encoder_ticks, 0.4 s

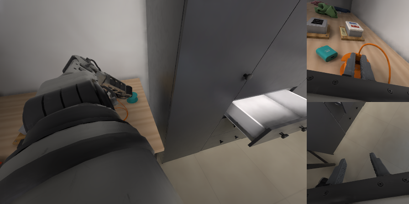R joints 18 48 -16 133 -129 90 20, 413 -220 269, 48 23 -85, 43 -90 -1, 58. L joints 4 84 -53 72 -135 100 146, 79 720 189, -77 60 -23, 61 79 1, 13. Torso joints 443. Base. Head 57 42. Camera 85 65 623, 41 63 -67, 84 -55 0
2255,2594,1863,3557,577,3076,2270,58,2088,2999,1444,2867,510,3183,3711,13,443,0,0,2048,2696,2527

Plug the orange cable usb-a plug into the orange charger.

2260,2593,1862,3558,579,3081,2272,58,2082,3014,1443,2890,522,3176,3718,36,442,0,0,2048,2695,2527
